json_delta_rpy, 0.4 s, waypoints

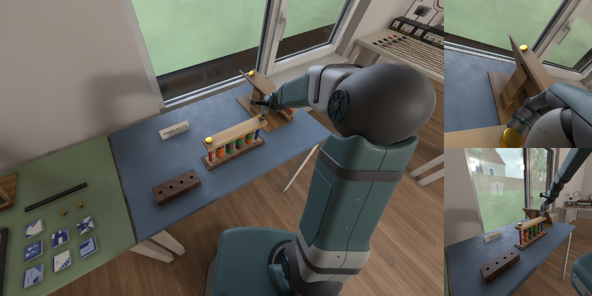R 613 90 960, 2 17 -98, 99 -11 0, 23, tips 13 28 124, 24 66 125, 6 66 125. Base. Camera 13 183 1530, 58 8 -81, 13 -99 0

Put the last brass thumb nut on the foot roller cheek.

{"arm": {"position": {"x": -0.4, "y": 0.2, "z": -5.4}, "rotation": {"roll": 0.1, "pitch": -0.2, "yaw": 0.1}, "grip": 0.08, "thumb": {"thumb_x": 2.1, "thumb_y": 13.8, "thumb_z": -3.9}, "index": {"index_x": -1.3, "index_y": -8.7, "index_z": -1.8}, "middle": {"middle_x": 0.0, "middle_y": -4.9, "middle_z": -1.9}}}
